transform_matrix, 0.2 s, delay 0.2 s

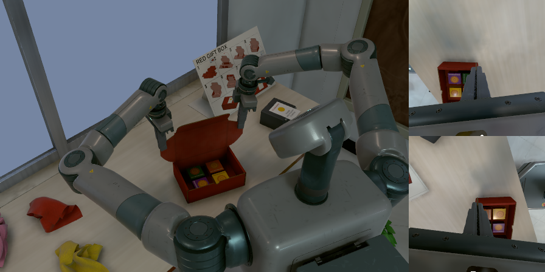R 674 -159 186, 5 6 -100, -98 21 -4, 2. L 674 149 186, 5 -6 -100, 98 20 4, 2. Base. Camera -373 414 1233, 68 -28 -68, -38 -93 0
right matrix: -0.204 -0.978 0.052 0.674 -0.976 0.207 0.065 -0.159 -0.074 -0.037 -0.997 0.186; gripper: 0.002
left matrix: -0.193 0.980 0.053 0.674 0.979 0.196 -0.061 0.149 -0.070 0.040 -0.997 0.186; gripper: 0.002
base: 0.000 0.000 0.000

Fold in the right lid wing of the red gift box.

right matrix: -0.729 -0.645 0.230 0.629 -0.654 0.755 0.047 -0.141 -0.203 -0.116 -0.972 0.178; gripper: 0.000
left matrix: -0.723 0.654 0.224 0.629 0.663 0.747 -0.042 0.133 -0.195 0.118 -0.974 0.178; gripper: 0.000
